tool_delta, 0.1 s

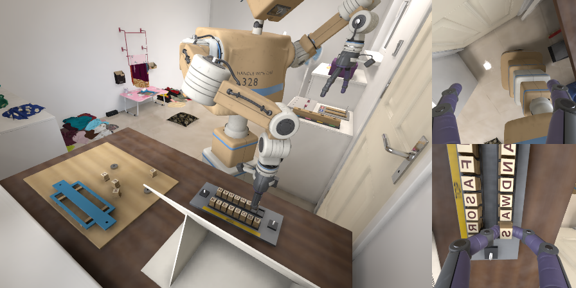R 182 499 444, 2 100 5, 46 -6 88, 11, tips 0 -11 145, 0 16 146. L 491 203 776, 0 100 0, -84 0 -54, 126, tips 0 75 146, 0 -74 147. Base. Camera 1292, 5 54 84, 100 -10 0

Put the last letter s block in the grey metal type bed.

R500499509500500500489t500527484i500457471 L500500500500500500500
